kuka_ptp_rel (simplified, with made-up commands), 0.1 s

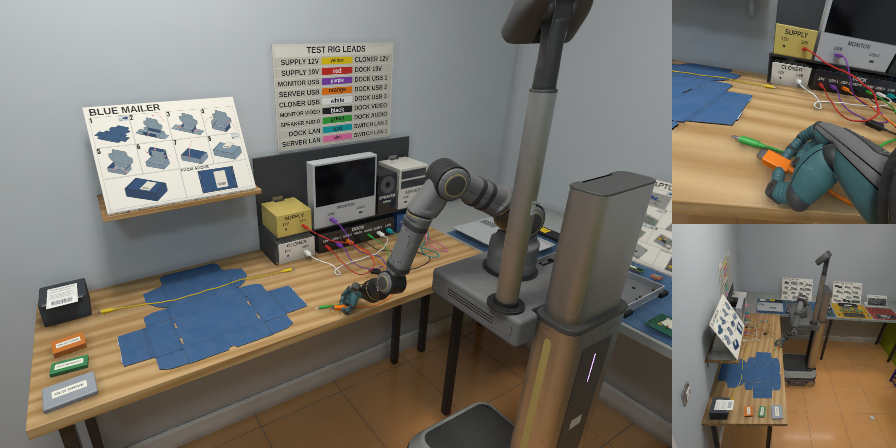R joints -77 53 -5 110 72 -38 29, 307 414 -5, 20 54 -82, 94 -34 1, 5, tips 15 26 90, 15 51 91, 5 37 61. Torso joints 580. Base. Camera -639 969 753, 80 -45 -40, -50 -87 -1

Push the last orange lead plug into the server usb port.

PTP_REL {A1 -0.02, A2 -1.38, A3 -0.01, A4 0.79, A5 0.60, A6 0.14, A7 -0.89}
GRIP(0.0)
SET_middle({middle_x 0.0, middle_y 0.1, middle_z -1.1})
